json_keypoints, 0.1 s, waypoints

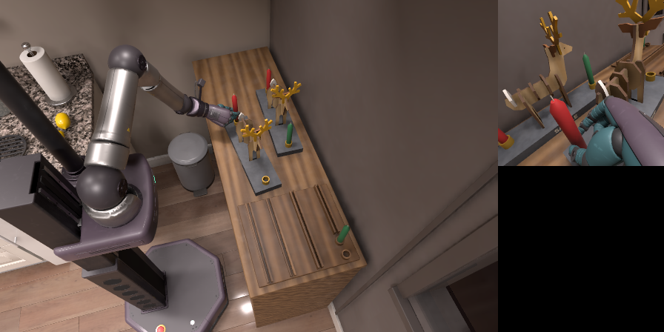R 470 457 110, 62 48 -62, 62 -79 0, 8, tips 15 30 124, 16 60 126, 7 45 63, -10 43 56, -22 42 51. Base. Camera 364 -481 1142, 8 54 -84, 98 -21 -4
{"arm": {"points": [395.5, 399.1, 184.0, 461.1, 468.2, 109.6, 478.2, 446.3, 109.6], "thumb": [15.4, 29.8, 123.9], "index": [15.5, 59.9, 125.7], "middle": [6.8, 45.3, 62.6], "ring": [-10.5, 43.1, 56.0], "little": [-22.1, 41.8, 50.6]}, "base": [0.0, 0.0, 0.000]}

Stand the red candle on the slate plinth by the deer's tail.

{"arm": {"points": [397.5, 394.0, 178.2, 464.3, 461.8, 104.4, 476.6, 446.0, 103.7], "thumb": [17.8, 48.5, 118.0], "index": [18.6, 41.5, 119.0], "middle": [6.7, 44.5, 62.6], "ring": [-10.7, 43.3, 56.0], "little": [-21.5, 41.4, 51.0]}, "base": [-0.2, 1.0, 0.000]}
